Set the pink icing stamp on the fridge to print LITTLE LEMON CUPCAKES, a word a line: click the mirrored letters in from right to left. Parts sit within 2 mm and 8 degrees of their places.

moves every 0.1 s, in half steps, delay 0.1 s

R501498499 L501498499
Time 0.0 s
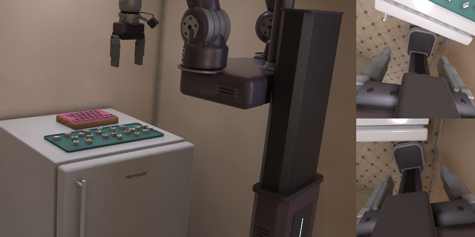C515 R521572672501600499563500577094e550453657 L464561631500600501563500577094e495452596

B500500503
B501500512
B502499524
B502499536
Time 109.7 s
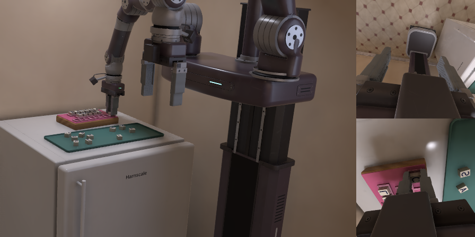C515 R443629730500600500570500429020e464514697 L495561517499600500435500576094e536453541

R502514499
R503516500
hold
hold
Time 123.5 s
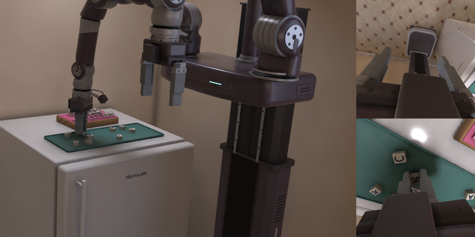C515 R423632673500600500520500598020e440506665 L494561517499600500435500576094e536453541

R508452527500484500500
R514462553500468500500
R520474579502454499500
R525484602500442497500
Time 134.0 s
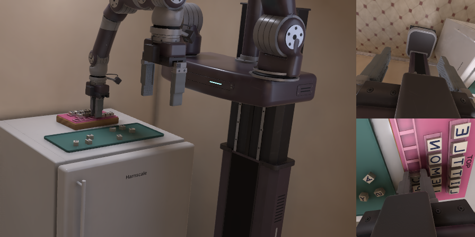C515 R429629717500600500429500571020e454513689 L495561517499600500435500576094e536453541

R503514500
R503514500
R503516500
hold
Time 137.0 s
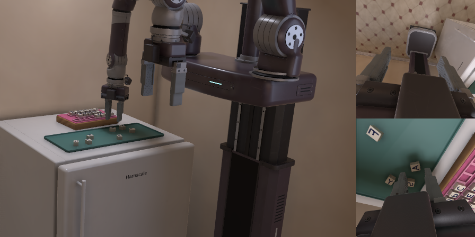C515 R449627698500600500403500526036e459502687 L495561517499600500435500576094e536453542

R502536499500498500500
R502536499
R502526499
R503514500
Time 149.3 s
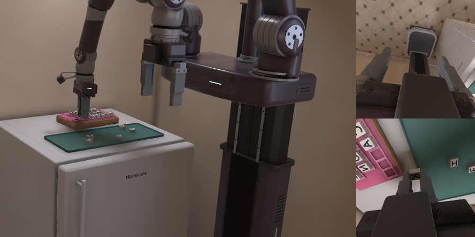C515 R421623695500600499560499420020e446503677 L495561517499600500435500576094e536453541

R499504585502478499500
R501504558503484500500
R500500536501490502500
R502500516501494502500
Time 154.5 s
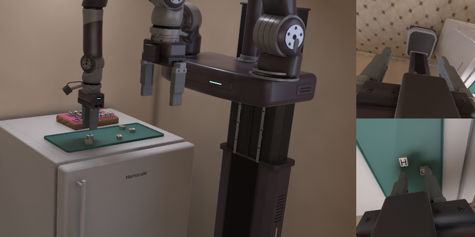C515 R433626658500600501567500426036e438498656 L494561517499600500435500576094e536453542

R505502481
R503500495
hold
hold
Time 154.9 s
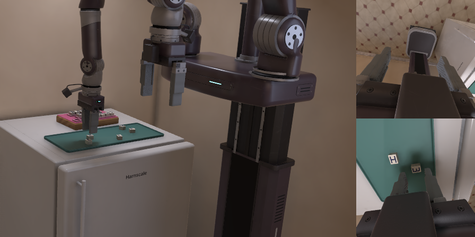C515 R434626656500600500567500425036e437499655 L494561517499600500435500576094e536453542

hold
hold
R503498500
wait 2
R504512499
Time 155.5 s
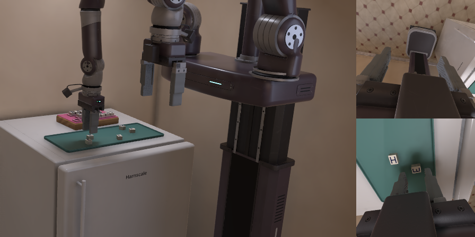C515 R434626656500600500567500425036e437499655 L494561517499600500435500576094e536453542

R506526501
R506536501500502500500
R503534500
R502526499
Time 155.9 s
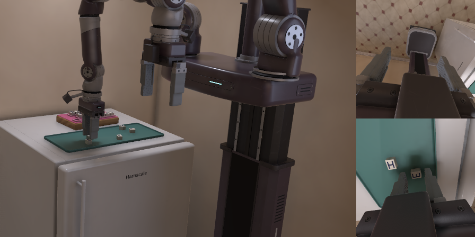C515 R434633656500600500566500425036e435506655 L494561517499600500435500576094e536453542

R502516499
hold
hold
hold
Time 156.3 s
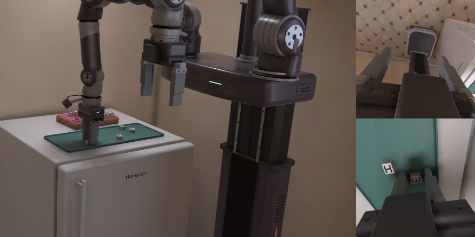C515 R434635656500600500566500425036e435508655 L495561517499600500435500576094e536453542

R503498500500500500464
hold
hold
hold
R503486500
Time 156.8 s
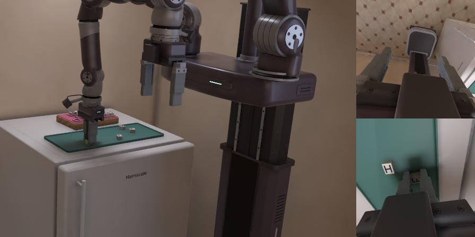C515 R434635656500600500566500425020e435508656 L494561517499600500435500576094e536453542

R503466500
R501452502500494500500
R501450507500484500500
R497456518500468500500
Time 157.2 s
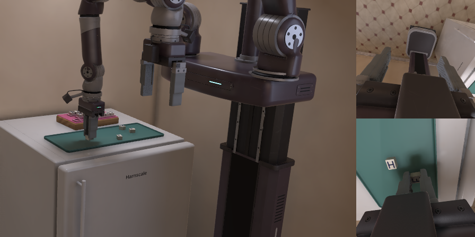C515 R434627656500600500570500428020e437500655 L495561517499600500435500576094e536453542

R491468530500446500500
R487480541500426500500
R486490550502410499500
R486494552502404499500
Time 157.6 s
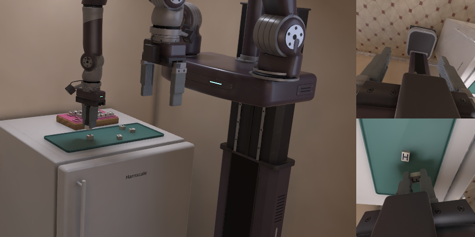C515 R432623663500600500593500462020e440496661 L494561517499600500435500576094e536453542

R484496554502402499500
R481496553500400500500
R482498555500400500500
R481498556500400500500
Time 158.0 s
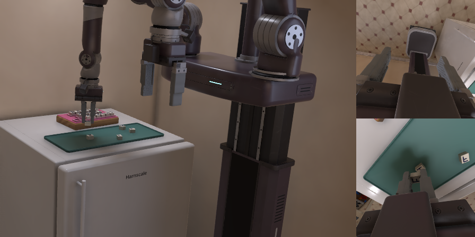C515 R428623674500600501595499532020e439497669 L494561517499600500435500576094e536453542

R482496555500400500500
R484496554500398500500
R484498554502398499500
R484498554502400499500
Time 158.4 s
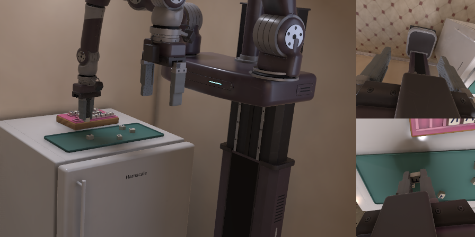C515 R424623685500600499550500586020e442499675 L495561517499600500435500576094e536453542

R483498552503400500500
R484498554501400502500
R484500554500400500500
R486500550502408499500
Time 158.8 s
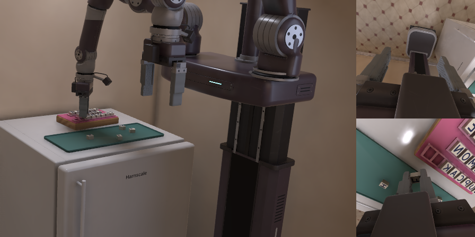C515 R420623697500600500481500598020e444503680 L494561517499600500435500576094e536453542

R487502541503420500500
R491502530501440502500
R493502521501460502500
R499500511500478500500
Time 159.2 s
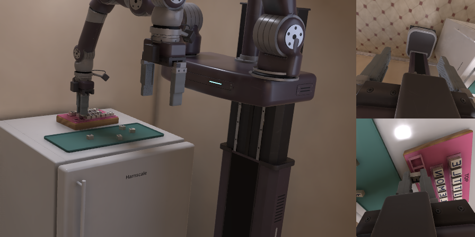C515 R417624704500600500435500576020e445506682 L495561517499600500435500576094e536453542

hold
hold
hold
hold
R502506499
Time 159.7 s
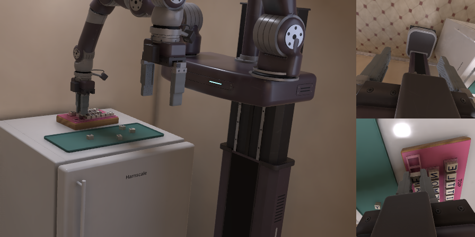C515 R417624705500600500430500572020e445507683 L495561517499600500435500576094e536453542

R502516499
R503518498
R502514499
R502510499
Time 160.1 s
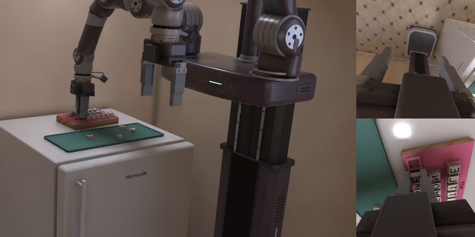C515 R417627705500600500430501572020e444510683 L495561517499600500435500576094e536453542

R502508499
R502506499
hold
hold
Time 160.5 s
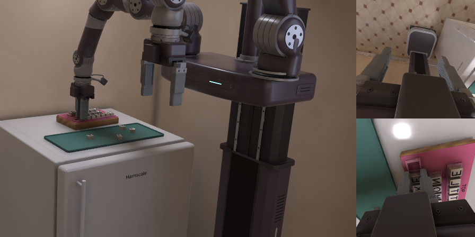C515 R417629705500600500430500572020e444511683 L495561517499600500435500576094e536453542

hold
R503506500
R503510500
R502512499
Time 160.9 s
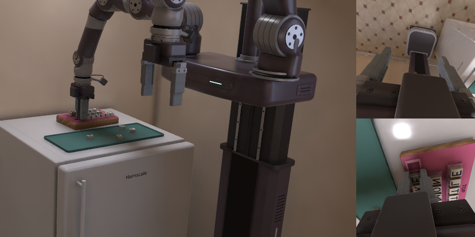C515 R417629705500600500430501572020e444512683 L495561517499600500435500576094e536453542

R502514499
hold
hold
R502510499
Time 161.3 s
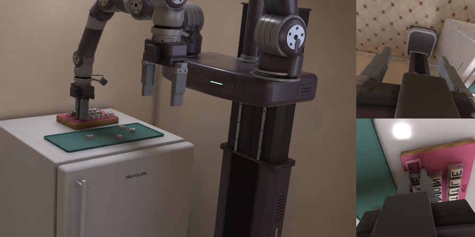C515 R417629705500600500430500572020e444512683 L495561517499600500435500576094e536453542

R502506499
R502502499
R502500499501500502510
R502500499501500502508
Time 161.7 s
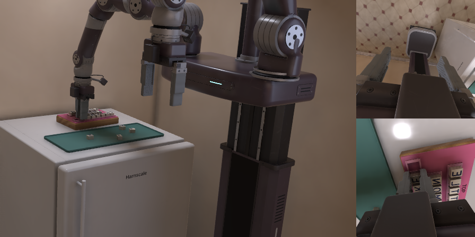C515 R417629705500600500430500572025e444512683 L495561517499600500435500576094e536453542

hold
hold
R504494499
R504480499
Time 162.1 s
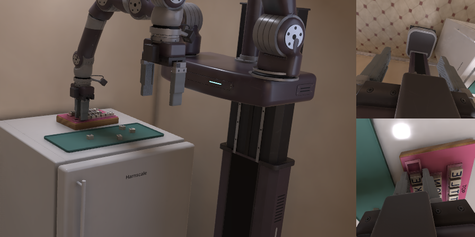C515 R417629705500600500430500572028e444511683 L495561517499600500435500576094e536453542

R504468499500500500508
R516470500
R533482499500496500500
R561490500500492500500
